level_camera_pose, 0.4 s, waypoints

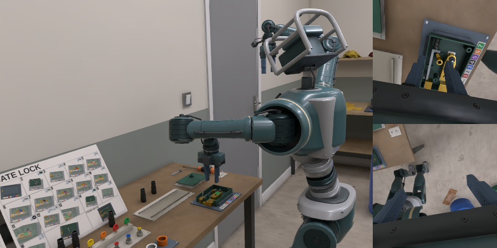R 403 91 1602, 0 100 0, 58 0 82, 110. L 83 526 1302, 0 100 0, 82 0 -57, 36. Base. Camera 595, -1 21 98, 100 5 0
R601523650500600500558500582110 L521631576500600500582500443036 B500500500

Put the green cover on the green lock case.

L516632585500600500560500420036
